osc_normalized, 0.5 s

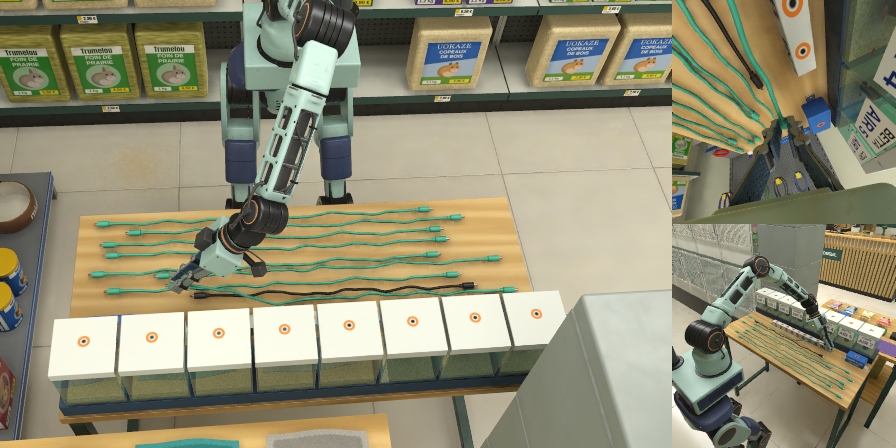R 599 -250 899, 0 -62 -79, 99 -13 11, 12. Camera 1407 -89 2280, -56 10 -82, 9 99 6

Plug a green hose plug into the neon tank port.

[0.029, 0.239, 0.201, 0.320, -0.322, -0.314, 0.91]
